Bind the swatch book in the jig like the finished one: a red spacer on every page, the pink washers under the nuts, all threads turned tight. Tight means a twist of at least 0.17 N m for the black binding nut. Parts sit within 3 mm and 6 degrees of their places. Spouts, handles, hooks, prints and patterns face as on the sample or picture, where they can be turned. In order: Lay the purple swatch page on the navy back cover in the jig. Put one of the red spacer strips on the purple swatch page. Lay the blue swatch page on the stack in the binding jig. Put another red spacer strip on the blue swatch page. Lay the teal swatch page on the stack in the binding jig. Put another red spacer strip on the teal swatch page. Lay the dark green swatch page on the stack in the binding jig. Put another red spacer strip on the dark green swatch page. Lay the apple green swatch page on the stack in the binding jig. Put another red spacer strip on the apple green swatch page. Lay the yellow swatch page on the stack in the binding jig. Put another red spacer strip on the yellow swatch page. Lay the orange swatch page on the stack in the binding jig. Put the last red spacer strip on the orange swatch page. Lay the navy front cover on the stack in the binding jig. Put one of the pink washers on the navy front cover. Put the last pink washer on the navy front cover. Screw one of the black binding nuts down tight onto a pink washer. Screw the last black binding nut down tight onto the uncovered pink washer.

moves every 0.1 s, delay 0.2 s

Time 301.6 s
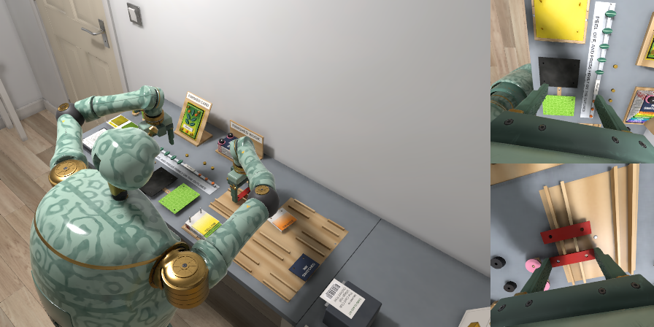C542 R498773507500600500434500425080e512708437 L422738530500600500577500564088e351700528

R500481499
R497467497
R492460492
R480469481
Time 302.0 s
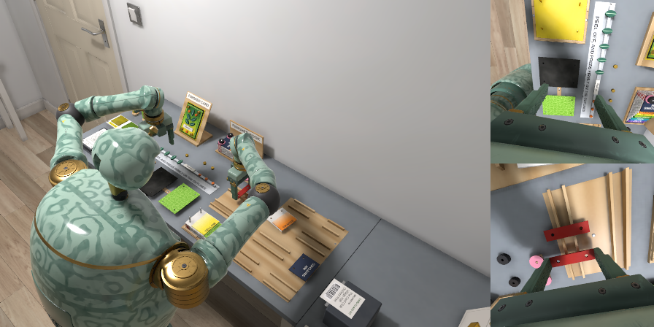C542 R497765507500600500434500425080e513703436 L422738530500600500577500564088e351700528

R467485470500500500500
R461496465
R460499464
R459501463e506506495
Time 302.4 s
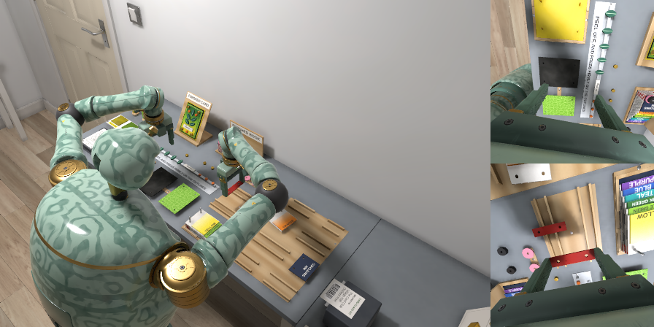C542 R485757496500600501434501425080e518697431 L422738530500600500577500564088e351700528

R459502463
R460502464
R463501466
R471501473
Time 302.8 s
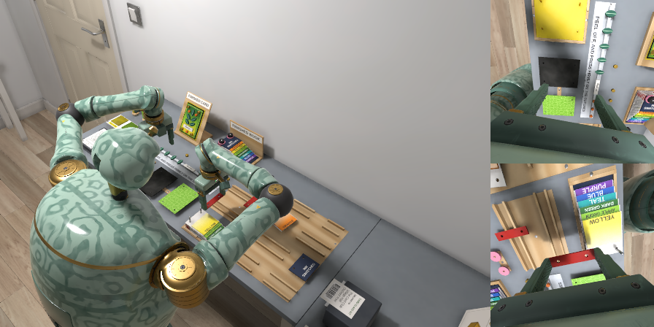C542 R466757479500600500434500425080e520699430 L422738530500600500577500564088e351700528

R481501483500500500500
R490500492
R496500497
hold
